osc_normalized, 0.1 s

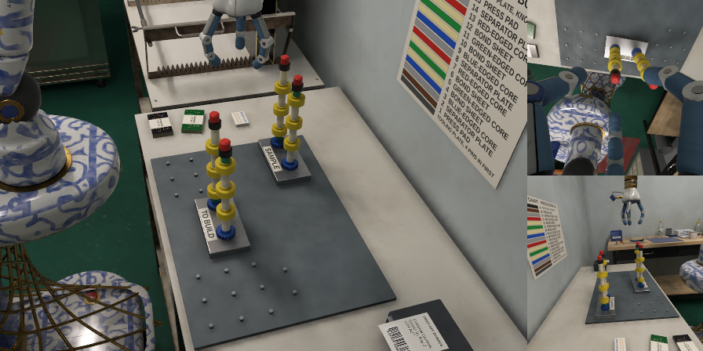R 481 -28 416, 0 0 -100, -28 -96 0, 69, tips 0 -43 147, 37 21 146, -37 21 147. Base. Camera 313 -898 913, 19 72 -67, 97 -22 4

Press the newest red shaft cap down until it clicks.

[0.017, 0.004, -0.019, 0.000, 0.000, 0.000, 0.02, 0.000, 0.000, 0.000, 0.000, 0.000, 0.000, 0.000, 0.000, 0.000, 0.000, 0.000, 0.000]
